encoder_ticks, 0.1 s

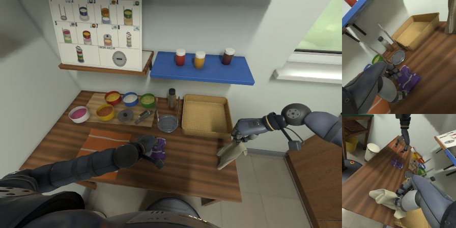R joints 74 69 -95 106 112 -51 -64, 433 -247 215, 0 -1 -100, 5 100 -1, 0, tips 14 35 125, 21 49 125, 4 50 125, -13 47 122, -28 49 109. L joints 13 47 -57 136 4 -78 58, 356 133 152, 0 0 -100, -98 20 0, 42, tips 15 -18 125, 21 -75 126, 4 -76 126, -13 -76 122, -27 -78 110. Torso joints 847. Base. Head 8 52. Camera 125 11 751, 61 9 -79, 14 -99 0
2886,2829,971,3260,3323,1466,1323,0,14,35,125,21,49,125,4,50,125,-13,47,122,-28,49,109,2197,2579,1396,3592,2095,1156,2714,42,15,-18,125,21,-75,126,4,-76,126,-13,-76,122,-27,-78,110,847,0,0,2048,2139,2640

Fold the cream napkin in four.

2903,2838,985,3273,3327,1442,1340,0,16,51,120,20,39,121,4,45,123,-13,48,122,-28,49,109,2197,2579,1396,3592,2094,1156,2714,42,15,-18,125,21,-76,125,4,-76,126,-13,-76,122,-27,-78,110,847,0,0,2048,2141,2640
